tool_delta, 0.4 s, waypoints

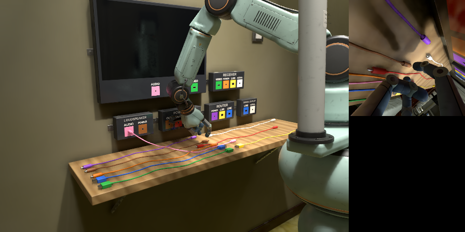R 113 331 1088, 41 82 40, 59 -57 57, 34, tips 0 29 103, 20 11 146, -20 11 146. Base. Camera 1171, 0 22 98, 100 1 0

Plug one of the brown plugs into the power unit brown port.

R501479528500499502499t500500499i500500500m500500500 B500500500
